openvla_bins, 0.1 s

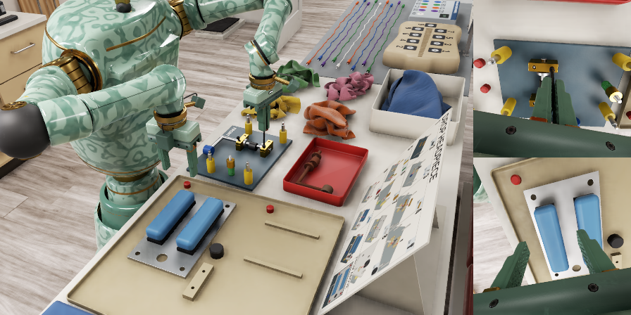R -131 23 1023, 6 82 57, 90 21 -39, 64. L 74 -88 1210, 6 82 57, -63 47 -61, 4. Base. Camera 737, -6 -82 -57

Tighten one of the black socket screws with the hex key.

128 128 128 128 128 128 148 128 128 128 126 98 106 0 128 128 128
